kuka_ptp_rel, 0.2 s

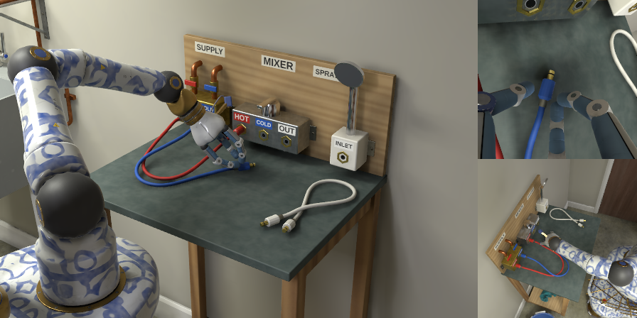R joints -70 63 -70 99 31 37 132, 601 82 37, 41 -49 -77, -67 -74 11, 23, tips 0 -41 146, 7 4 147, -8 3 147. Torso joints 474. Base. Camera -477 -827 763, 68 57 -46, 64 -77 -1

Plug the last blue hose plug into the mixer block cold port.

PTP_REL {A1 0.80, A2 0.87, A3 1.19, A4 0.25, A5 0.73, A6 -1.42, A7 -0.07}
GRIP(22.1)
